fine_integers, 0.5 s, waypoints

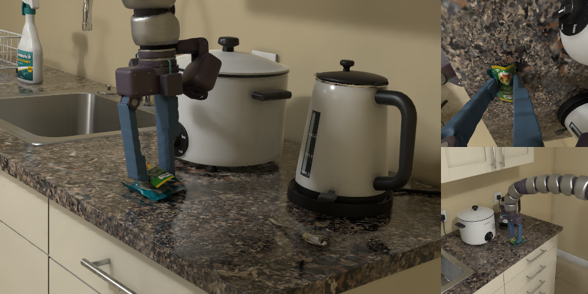R 593 -438 34, -3 -10 -99, 70 -71 6, 42. Camera -595 -626 383, 97 8 -24, 9 -99 6
59298,-43788,3411,28264,11559,-987,4206

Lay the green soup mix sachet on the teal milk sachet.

59349,-43807,2974,28210,11590,-948,8206
